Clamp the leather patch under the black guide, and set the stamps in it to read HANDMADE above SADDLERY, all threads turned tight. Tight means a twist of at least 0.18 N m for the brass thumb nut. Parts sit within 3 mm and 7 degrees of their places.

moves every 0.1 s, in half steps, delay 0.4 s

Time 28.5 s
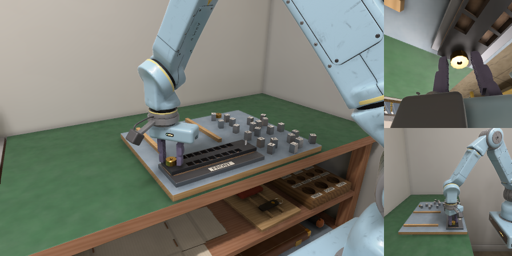C523 R480583387500600500599501486033e521470354

R508502488500392500500
R512500489500392500500
R515500493500392500500
R516500497500392500500
R515500501500392500500
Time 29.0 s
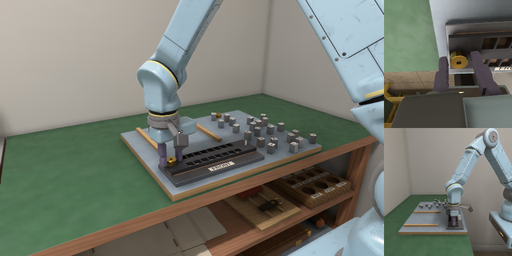C523 R481583384500600500563501578033e528470360

R514500503500394500500
R515500505500392500500
R512500508500390500500
R511500510500392500500
R509500511500394500500
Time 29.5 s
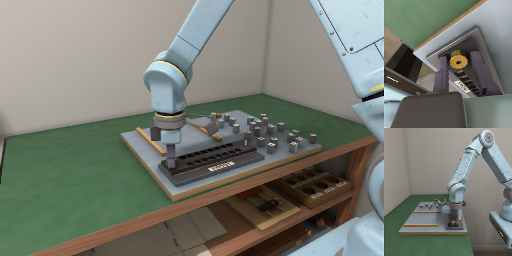C523 R485583383500600499466501594033e536470368

R506500515500392500500
R501502515500394500500e527522539
R499502515500396500500
R497500514500398500500
R494500513500402500500
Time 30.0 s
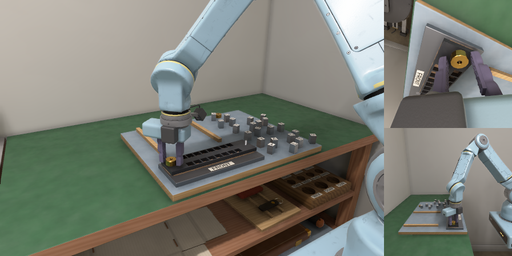C523 R488583386501600500402501519033e543473376

R493500508500424500500
R493500502500450500487
R494500498500474500500
R496500499500488500500
hold
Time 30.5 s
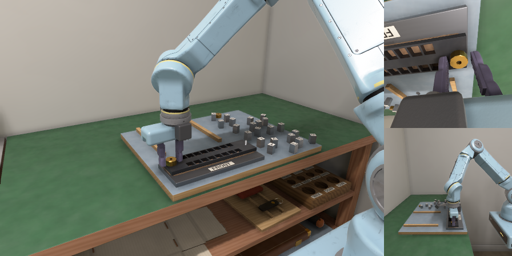C523 R486583390500600500424501435033e548479384

hold
R503500497500536500493
R504500493500572500500
R505500491500592500504e477474462
R503500491500600500500e472474459
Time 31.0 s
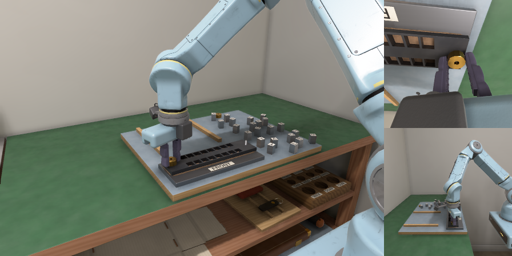C523 R486583389500600500433501426025e548480385

R501500490500608500500e473478461
R499500489500610500500
R498500489500612500500
R495500490500612500500
R492500491500612500500
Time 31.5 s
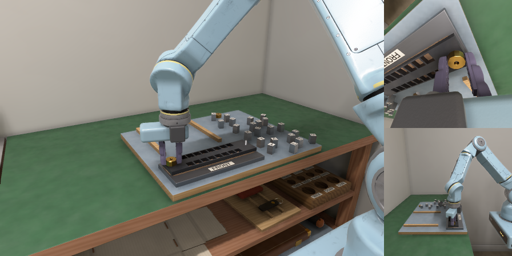C523 R487583387500600500400500501025e543474377

R490500492500614500500
R489500496500618500500
R488500498500614500500
R487500500500614500500
R489500502500616500500
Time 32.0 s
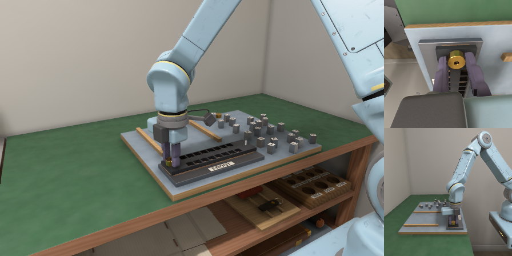C523 R485583384500600500444501583025e537471369

R487500506500618500500
R491500508500614500500
R492500510502616501500
R494500511500616500500
R496500511500618500500
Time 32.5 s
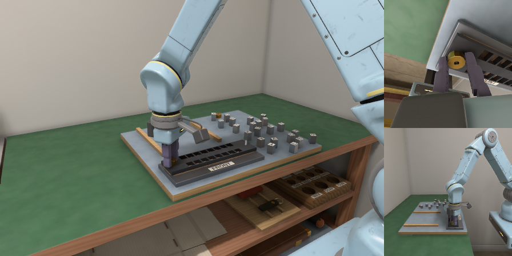C523 R482584384500600499558501581025e527470359

R500500513500616500500
R502500513500616500500
R504500512500616500500
R507500511500616500500
R509500510500616500500
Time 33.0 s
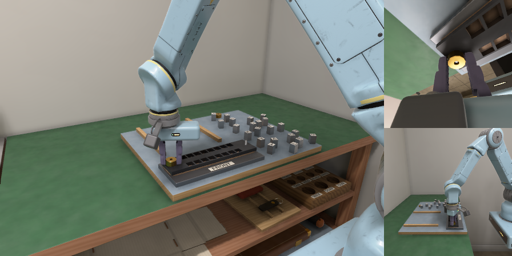C523 R480584387500600500599500484025e519470352

R509500505502604501500
R509500505502592501510
R506500502500564500508
R504500501500530500500
hold
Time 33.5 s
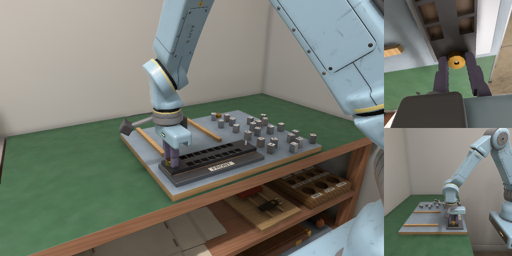C523 R482584390500600500541500409025e514472346

hold
hold
hold
hold
R497500503500484500500
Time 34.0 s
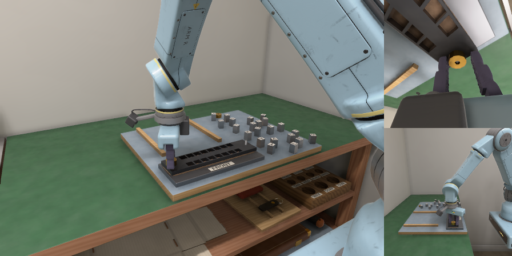C523 R483584390500600500504500400033e510473342

R494500504500464500500
R490500503500434500500
R488500498500406500500
R487500494500392500500
R489500488500386500500
R492500487500386500500
R494500485501384498500
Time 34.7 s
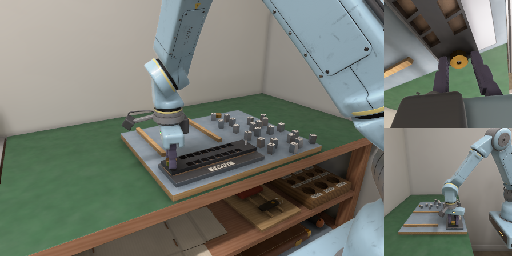C523 R482584391500600500540500408033e513472346

R497500484501384498500
R500500483500386500500
R505500485500384500500
R509500486500386500500
R510500489500384500500
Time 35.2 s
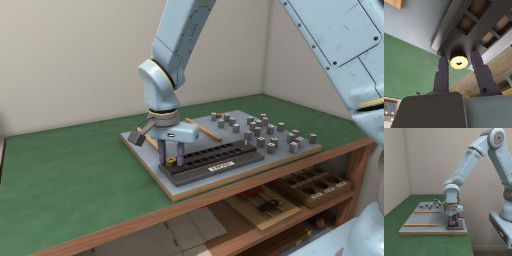C523 R480584387500600500600500492033e520470352

R511500491500384500500
R515500493500384500500
R516500497501386498500
R516500501501384498500
R516502503500386500500
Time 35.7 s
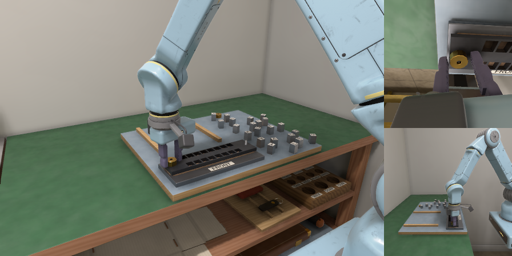C523 R481584384499600500552500585033e528469359

R514500507500386500500
R511500510500384500500
R509500511498388499500
R508500513498390499500
R504500514500390500500
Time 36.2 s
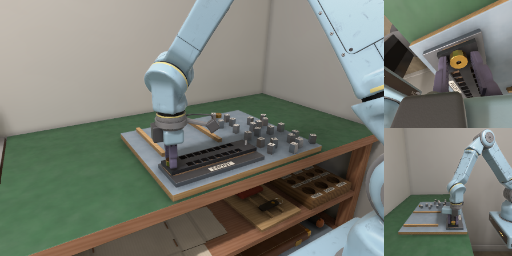C523 R486584383500600500448500585033e536470368

R501500515500392500500
R497500514500396500500e526522541
R495500515500396500500e524524540
R494502511500414500500e514520528
R492502504500442500487
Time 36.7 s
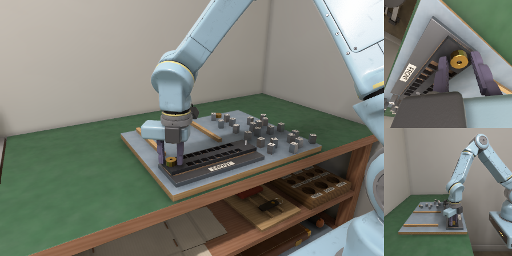C523 R487584387500600500400500496033e544474377

R494500500500468500500
R496500499500486500500
hold
hold
hold
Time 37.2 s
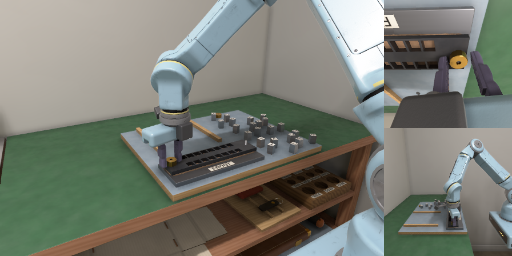C523 R486584389500600501428501430033e547478383

R500500500500500500492
hold
hold
R503500497500534500500
R504502495500568500500
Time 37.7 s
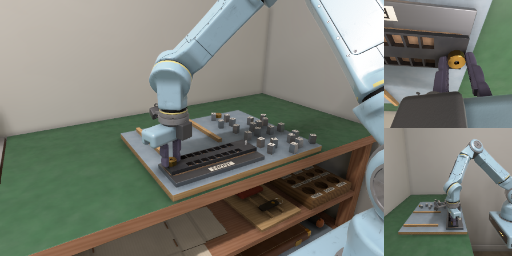C523 R486584389500600501433501426025e547479384

R504502493500588500500
R503502491500600500500
R501502490500606500500
R499502489500610500500
R498502489500612500500
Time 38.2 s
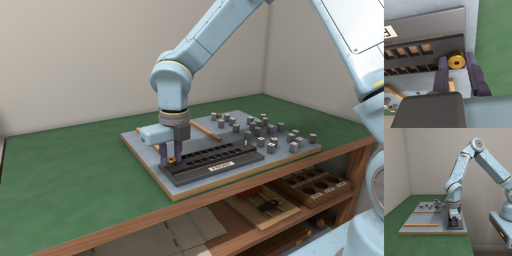C523 R486584388500600500408500460025e545476380

R495502490500610500500
R492502491500610500500
R492502493500610500500
R489500494500608500500
R489500496500610500500
